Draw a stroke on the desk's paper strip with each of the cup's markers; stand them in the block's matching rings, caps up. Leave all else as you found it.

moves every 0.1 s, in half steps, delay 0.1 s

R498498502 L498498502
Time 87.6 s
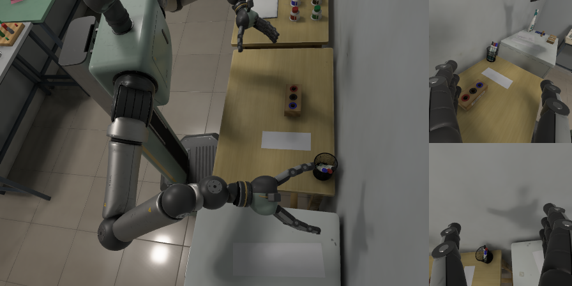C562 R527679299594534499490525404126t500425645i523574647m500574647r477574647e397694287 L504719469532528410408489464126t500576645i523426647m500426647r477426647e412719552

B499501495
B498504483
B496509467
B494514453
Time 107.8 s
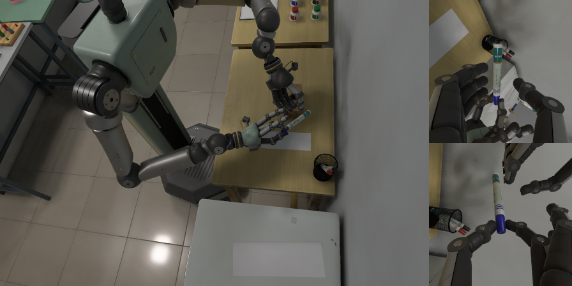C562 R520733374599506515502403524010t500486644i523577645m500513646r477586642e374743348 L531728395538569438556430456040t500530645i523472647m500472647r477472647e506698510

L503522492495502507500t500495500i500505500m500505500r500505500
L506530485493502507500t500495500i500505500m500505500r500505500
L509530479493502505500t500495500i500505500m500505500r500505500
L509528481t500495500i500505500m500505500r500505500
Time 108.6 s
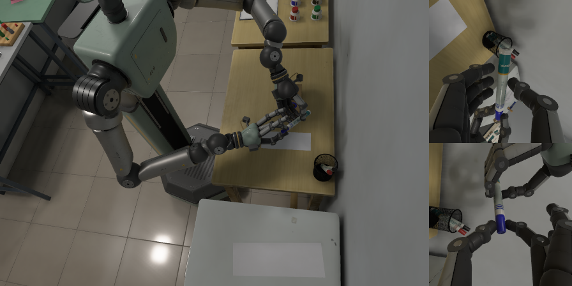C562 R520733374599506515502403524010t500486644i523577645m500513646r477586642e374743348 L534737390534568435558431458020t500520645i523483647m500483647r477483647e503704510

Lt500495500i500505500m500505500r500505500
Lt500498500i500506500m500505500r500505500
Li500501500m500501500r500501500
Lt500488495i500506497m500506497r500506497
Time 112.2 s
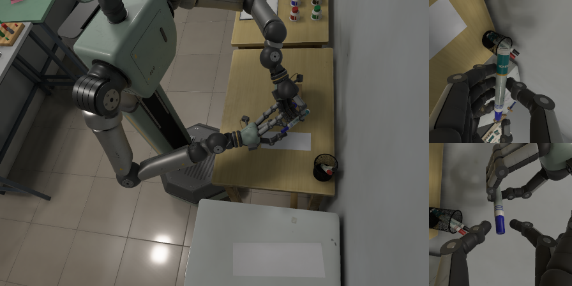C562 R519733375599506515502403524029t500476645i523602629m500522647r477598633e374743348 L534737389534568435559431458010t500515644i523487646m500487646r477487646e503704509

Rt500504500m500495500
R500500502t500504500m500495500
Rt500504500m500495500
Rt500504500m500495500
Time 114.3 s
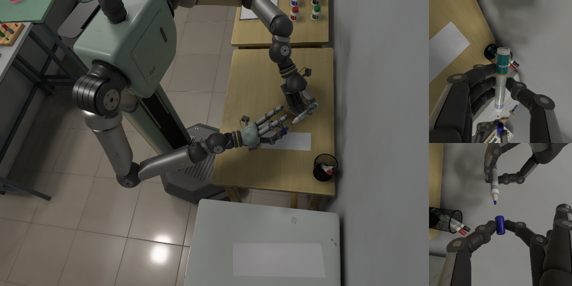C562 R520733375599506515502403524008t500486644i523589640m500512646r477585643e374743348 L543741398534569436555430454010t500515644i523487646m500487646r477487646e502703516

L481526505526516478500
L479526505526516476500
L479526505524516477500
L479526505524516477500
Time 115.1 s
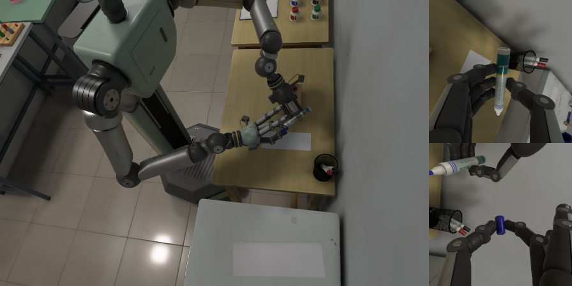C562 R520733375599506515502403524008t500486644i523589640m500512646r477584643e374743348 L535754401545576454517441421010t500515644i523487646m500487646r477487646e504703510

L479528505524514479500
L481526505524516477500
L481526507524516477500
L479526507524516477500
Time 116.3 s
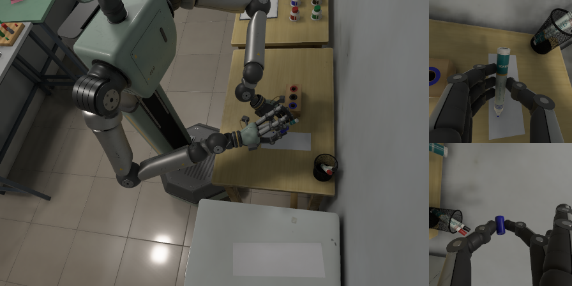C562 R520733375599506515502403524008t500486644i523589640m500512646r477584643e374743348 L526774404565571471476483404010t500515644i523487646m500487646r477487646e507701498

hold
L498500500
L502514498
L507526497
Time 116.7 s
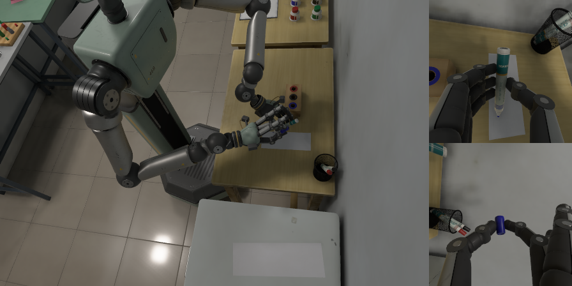C562 R519733375599506515502403524008t500486644i523589640m500512646r477584643e374743348 L526775403565571471476483404010t500515644i523487646m500487646r477488646e507701498

L519526495
L529518495
L535508494
L541500494
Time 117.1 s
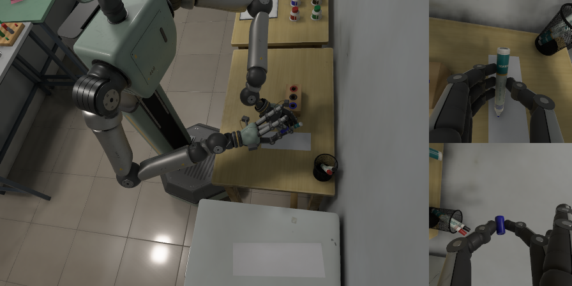C562 R520733375599506515502403524008t500486644i523589640m500512646r477584643e374743348 L531780402565571471476483404010t500515644i523487646m500487646r477488646e508698495

L545498495
L547498495e503494496
L545498495
L545496495
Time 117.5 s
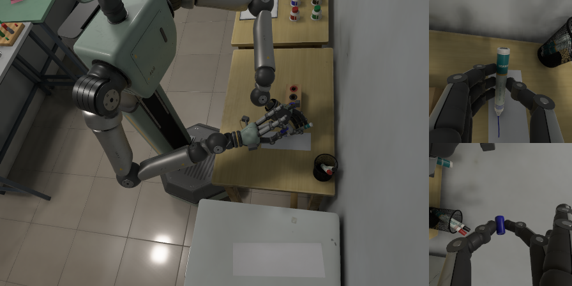C562 R519733375599506515502403524008t500486644i523589640m500512646r477584643e374743348 L541780401565571471476483404010t500515644i523487646m500487646r477488646e509696494

L543492495
L541484494
L527458496495498503500
L511438498491494509500
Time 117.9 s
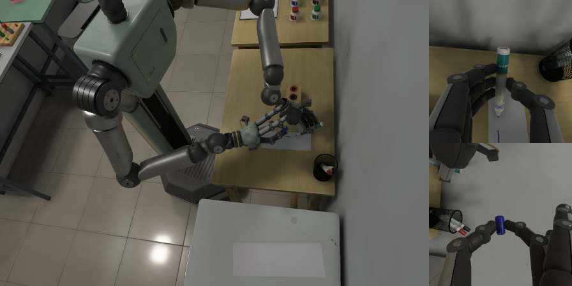C562 R520733375599506515502403524008t500486644i523589640m500512646r477584643e374743348 L551778399564571471476482405010t500515644i523487646m500487646r477488646e510694493

L500436498481488515500
L492446497476486521500
L490454496474486522500
L490456496474486522500
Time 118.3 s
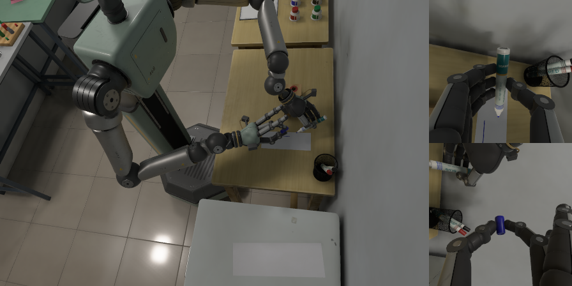C562 R519733375599506515502403524008t500486644i523589640m500512646r477584643e374743348 L551765398558574466488466407010t500515644i523487646m500487646r477488646e511691498

L490456498474484522500
L488454496474484522500
L490454496474486522500
L490454496474486522500
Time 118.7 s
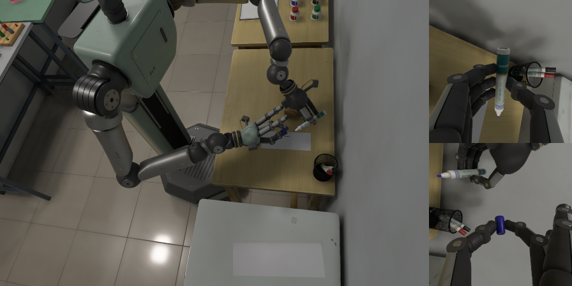C562 R520733375599506515502403524008t500486644i523589640m500512646r477584643e374743348 L549756397550575457505448415010t500515644i523487646m500487646r477488646e510691504

L490454498474484522500
L488454496474486522500
L490456496474486522500
L490456496474486522500
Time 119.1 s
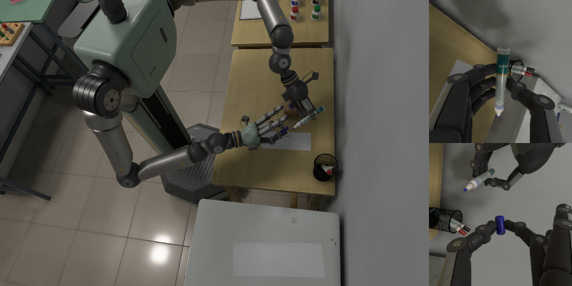C562 R520733375599506515502403524008t500486644i523589640m500512646r477584643e374743348 L547746396542574448524435428010t500515644i523487646m500487646r477488646e509690509

L490456496474486520500
L486460496477486519500
L478470488484490514500
L474480484491494509500
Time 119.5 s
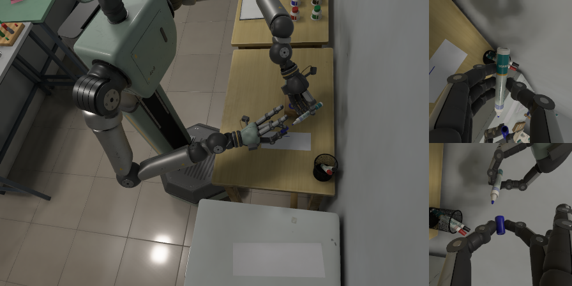C562 R520733375599506515502403524008t500486644i523589640m500512646r477584643e374743348 L544737395537570439542429444010t500515644i523487646m500487646r477488646e508690514

L480490485495498503500
L493496495
hold
hold
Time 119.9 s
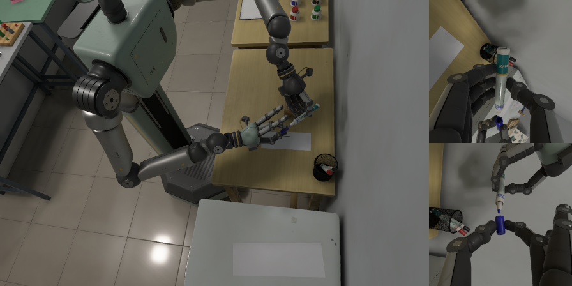C562 R520733375599506515502403524008t500486644i523589640m500512646r477584643e374743348 L541735393537569438544428446010t500515644i523487646m500487646r477488646e508691513

L485498494
L472496485
L472496483500502498500
L480496487
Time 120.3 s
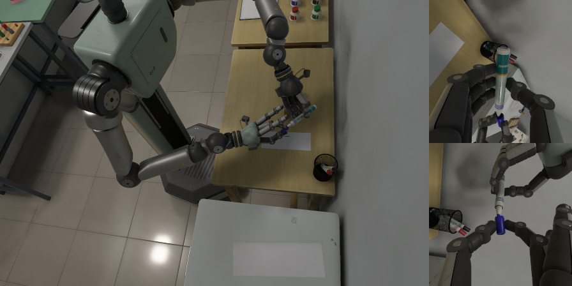C562 R520733375599506515502403524008t500486644i523589640m500512646r477584643e374743348 L538735391536569437544428446010t500515644i523487646m500487646r477488646e508691511

L491494492
L497492495500500502500
L496496497497496506500
L492502501494492509500
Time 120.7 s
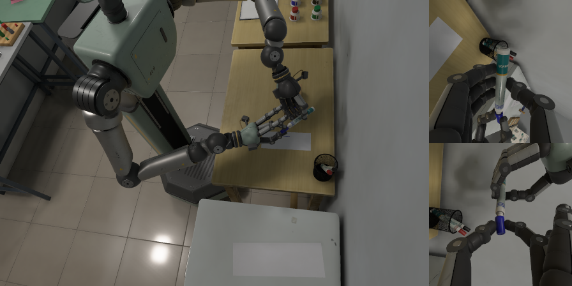C562 R520733375599506515502403524008t500486644i523589640m500512646r477584643e374743348 L537734389536569437544428446010t500515644i523487646m500487646r477488646e509691509

L486510502489488517500
L484514501485486520500
L488510502490492515500
hold
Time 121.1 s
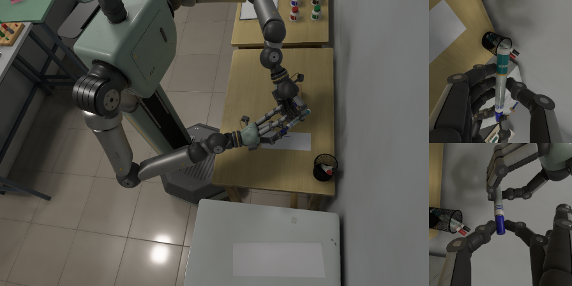C562 R519733375599506515502403524008t500486644i523589640m500512646r477584643e374743348 L534737389533568435557430457010t500515644i523487646m500487646r477488646e508694511

hold
L498498500500500500500
Rt500521490m500469482r500504498
Rt500507497m500488495r500501499
R500498502500498500500t500499500m500500501r500499500 L498498502
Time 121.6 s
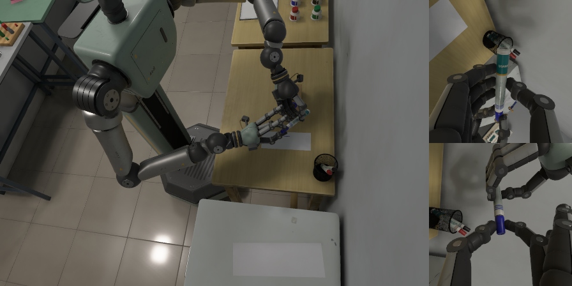C562 R520733375599506515502403524008t500486644i523589640m500512646r477585643e374743348 L534737389533568435558431457010t500515644i523487646m500487646r477488646e507694511

R501500504m500501500r500499501
R505502507500498502500t500499500 Lt500473486i500516493r500516493
R510504514500494502500m500500499
R516504517500492502500t500497500i500502498m500503499r500502499
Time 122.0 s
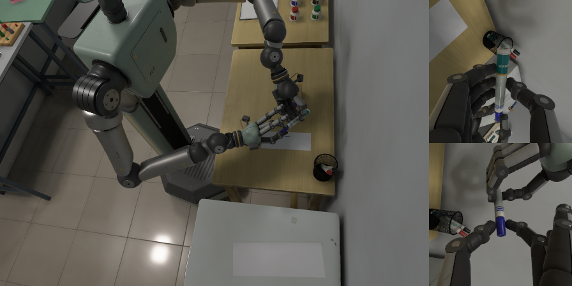C562 R520733376598507517503403524013t500484644i523589640m500515647r477585643e375743348 L534737390533568435558431457010t500515644i523487646m500487646r477488646e507694512

R512502514500494502500t500492500i500506496m500507499r500508495
R507502509500496502500t500490501i500508494m500509500r500512491
R501500504t500493501i500510492m500506501r500509494
R500498502t500498501i500508493m500502501r500511491
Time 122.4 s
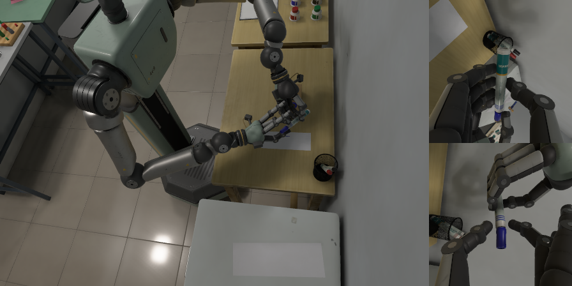C562 R523734378598508520503403524027t500477645i523594636m500521646r477591638e378743347 L534737389533568435558431457010t500515644i523487646m500487646r477488646e507694512

Ri500506495
Rt500501500i500504497r500506495
Rr500504496
hold
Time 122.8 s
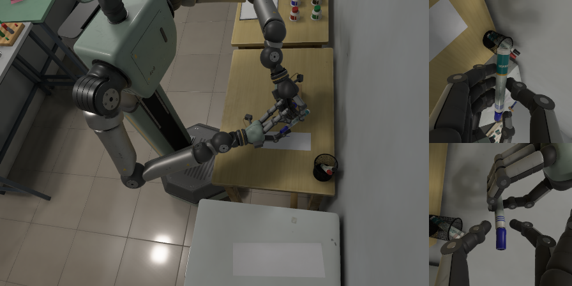C562 R523734378598508521503403524029t500476645i523602630m500522647r477601631e379743347 L534737389533568435558431457010t500515644i523487646m500487646r477488646e507694512

hold
R496500499
hold
R498498500
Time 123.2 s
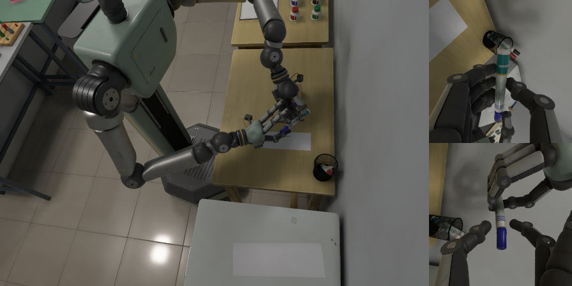C562 R523735378598508521503403524029t500476645i523602629m500522647r477602629e379743347 L534737389533568435558431457010t500515644i523487646m500487646r477488646e507694512

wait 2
R500498502t500504500m500496500
R500496502t500505500m500495500
Rt500505500m500495500
R498498502t500505500m500495500
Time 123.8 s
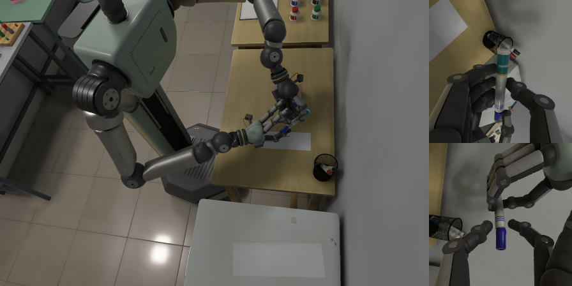C562 R523734378598508521503403524022t500479645i523602629m500519647r477602629e379743347 L534737389533568435558431457010t500515644i523487646m500487646r477488646e507694512

Rt500505500m500495500
Rt500505500m500495500
Rt500501500m500495500
Rt500503499m500494498r500500501
Rt500508496i500497502m500487494r500497503
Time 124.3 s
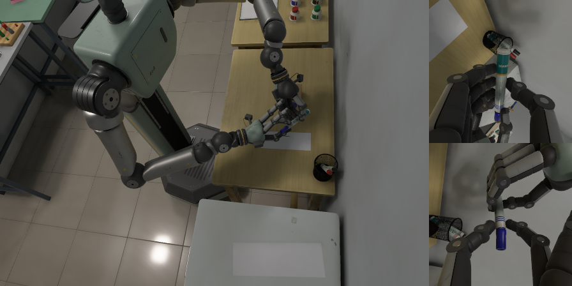C562 R523734379598508521503403524014t500483645i523602629m500514647r477602629e379743347 L534737389533568435558431457010t500515644i523487646m500487646r477488646e507694512

Rt500514494i500494505m500480490r500494505
Rt500514494i500494505r500494505 Lt500480491i500512495m500512495r500512495
Rt500514494i500494505m500480490r500494505 Lt500493498i500504499m500504499r500504499
Ri500494505m500480491r500494505 L498496502t500501500i500499500m500499500r500499500
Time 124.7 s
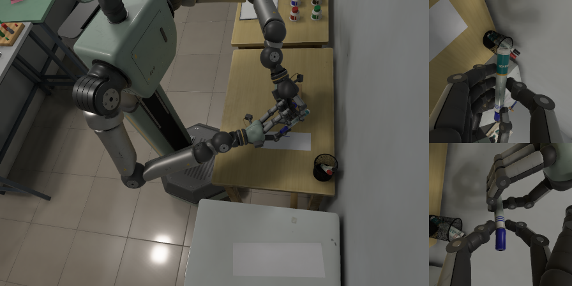C562 R523734379598508521503403524011t500484645i523597634m500513646r477597633e379743347 L534737389533568435558431457011t500516644i523487646m500487646r477487646e507694512

Ri500493505r500493505
Ri500494504r500493505 Li500499500m500499500
Rr500493504 Lt500500499r500500499
Ri500496502r500493504 L497496504t500502500i500497500m500497500r500498500
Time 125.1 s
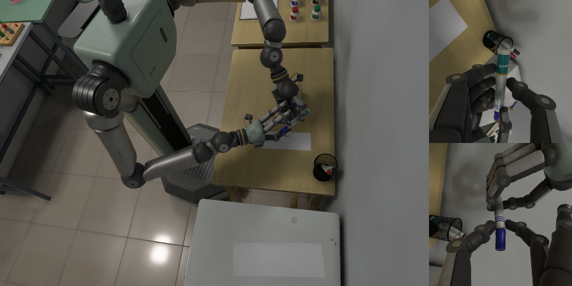C562 R523734379598508521503403524011t500484645i523589640m500513646r477590639e379743347 L534737390533568435558431457015t500518645i523485647m500485647r477485647e507694512

Ri500496502 L493482519t500507500i500492500m500492500r500492500
R498498502500498500500i500496502r500494503 L492466537t500512500i500489500m500489500r500488500
R498500510494494501500i500495503 L511456558t500511500i500489500m500489500r500489500
R501502518486490500500 L537456571t500507500i500493500m500493500
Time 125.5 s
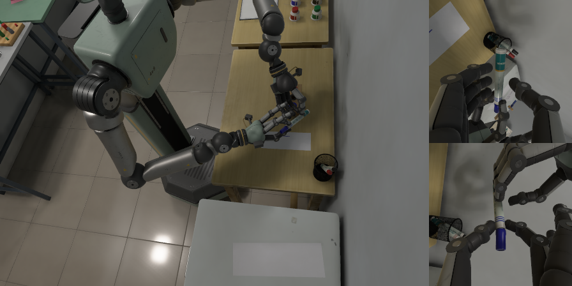C562 R523734379597508522503403525011t500484644i523585642m500513646r477583643e379743347 L533732395533568434558431457030t500525645i523477647m500477647r477477646e507692515

R504506527478486500500i500496502r500496502 L559458576
R505508533473482502500 L567464574
R505508535469480503500 L567466574
R502506537469480501500 L560466566
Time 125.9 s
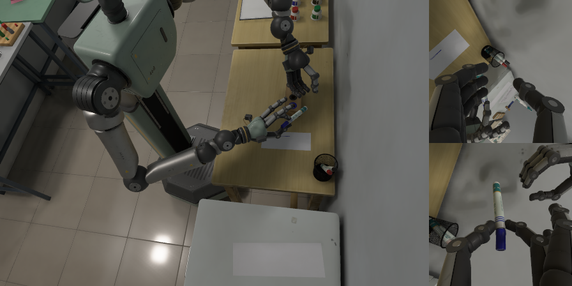C562 R525736385594514531500409542011t500484644i523580644m500513646r477579645e383741343 L546724411533568434558431457040t500530645i523472647m500472647r477472646e504685528

R502506537471480502500i500499500 L548472554500498500500
R503508535471478503500 L534480538
R503508535469478503500i500498501 L519488519500500500500
R503508535469480501500
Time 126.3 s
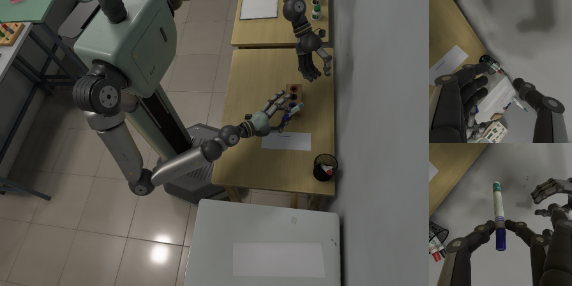C562 R526738394588524540494421561011t500484644i523579645m500513646r477578645e390738338 L557719422533568435558431457040t500530645i523472647m500472647r477472646e501681535

R504508537471480502500
R504506537471478503500
R504506537469478503500 L496498501
R502508537469480501500
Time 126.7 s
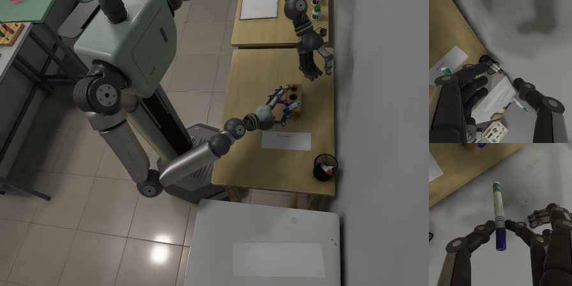C562 R527741402581535547484436575011t500484644i523578645m500513646r477578645e400734335 L557719422533568434558431457040t500530645i523472647m500472647r477472646e501680535

R502508537469480501500
R504506537471480503500
R504506537471480503500
R504506537471480502500
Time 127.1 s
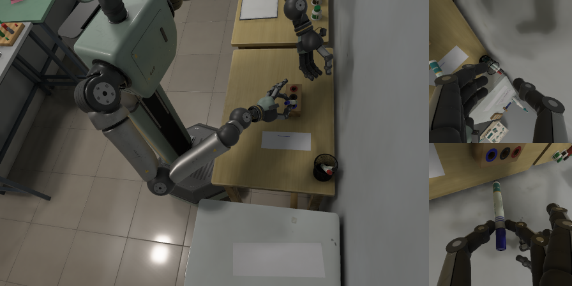C562 R528743410573548549473454585011t500484644i523578645m500513646r477578645e411730335 L557719422533568435558431457040t500530645i523472647m500472647r477472646e501680535

R502508537469478501500
R502508537469478503500
R504506537469480503500
R504506537471480502500
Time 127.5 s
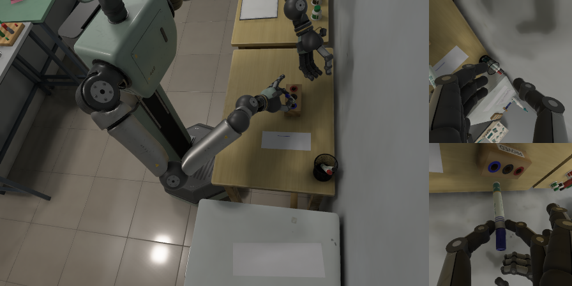C562 R529745418564560547460474588011t500484644i523578645m500513646r477578645e424724337 L557719422533568435558431457040t500530645i523472647m500472647r477472646e501680535

R502508537471480502500
R503508533473482502500
R502514523479488503500
R500522514488492502500
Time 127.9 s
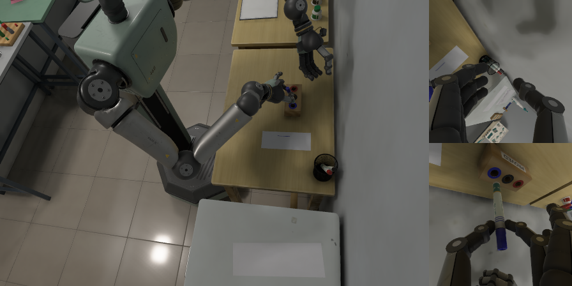C562 R531748426557570543448491585011t500484644i523578645m500513646r477578645e437718343 L557719422533568435558431457040t500530645i523472647m500472647r477472646e501680535

R497516506
hold
R496498497500500500500
hold
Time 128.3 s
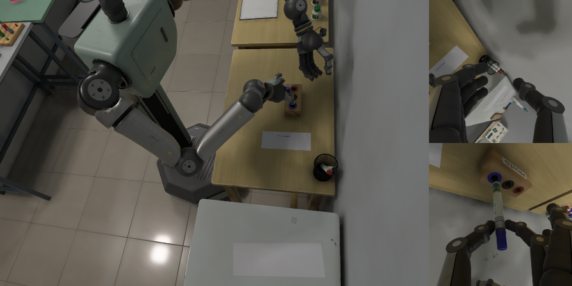C562 R531751427556572541446494584011t500484644i523578645m500513646r477578645e439717345 L557719422533568435558431457040t500530645i523472647m500472647r477472646e501680535

hold
hold
L498498498
L497498495
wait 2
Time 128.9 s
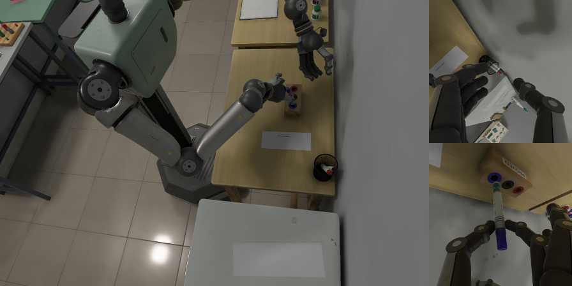C562 R531751427556572541446494584011t500484644i523578645m500513646r477578645e439717345 L557719422533568435558431457040t500530645i523472647m500472647r477472646e501680535

L498498500
hold
R498504500
R498514498502500498500
R499518496
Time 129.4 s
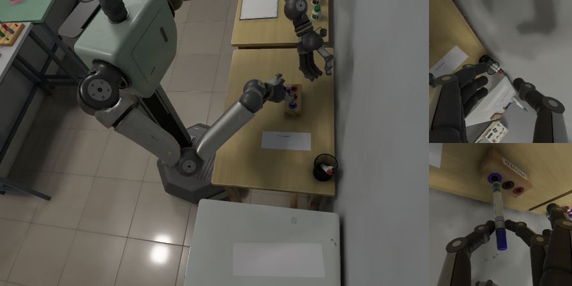C562 R531751427556572541446494584011t500484644i523578645m500513646r477578645e439717345 L557719422533568434558431457040t500530645i523472647m500472647r477472646e501681535

R497514495500500498500
R494508497
R492508497
R500508502497500506500
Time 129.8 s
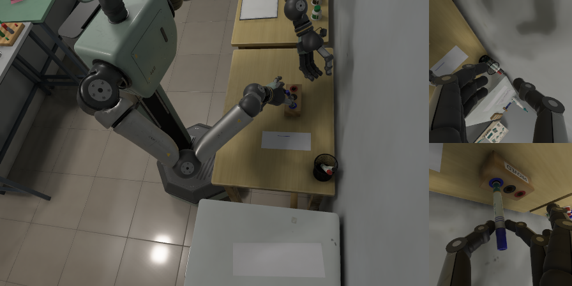C562 R531755426556571542446494584011t500484644i523578645m500513646r477578645e437719344 L557719422533568435558431457040t500530645i523472647m500472647r477472646e501681535

R514506512489500517500
R525508520482500523500
R529516521480500525500
R520524515483500520500
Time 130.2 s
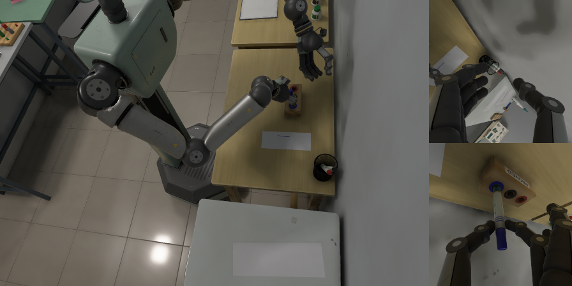C562 R534758429546581535447494584011t500484644i523578645m500513646r477578645e445714352 L557719422533568435558431457040t500530645i523472647m500472647r477472646e501681535

R507530507490500511500
R500526500495500505500
R496512497
hold
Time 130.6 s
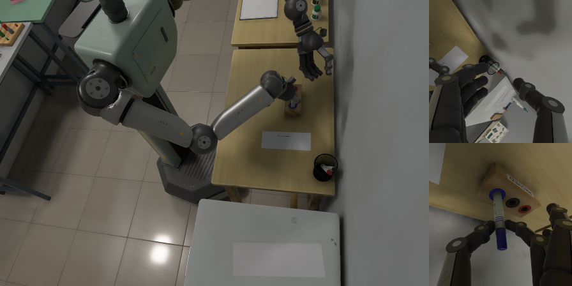C562 R537764431539587529447496585011t500484644i523578645m500513646r477578645e452709361 L557719422533568435558431457040t500530645i523472647m500472647r477472646e501681535

hold
R498498500
Rt500507498m500490496
R498496500t500499500m500499500
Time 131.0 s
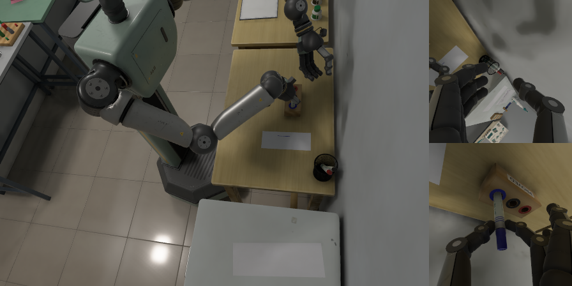C562 R537764431539587529447496585011t500484645i523578645m500513646r477578645e452709361 L557719422533568434558431457040t500530645i523472647m500472647r477472646e501681535

R498494500m500501500
hold
Rt500499500m500500499
R496498499m500501500
R494484497t500495500i500502499m500505500r500502499
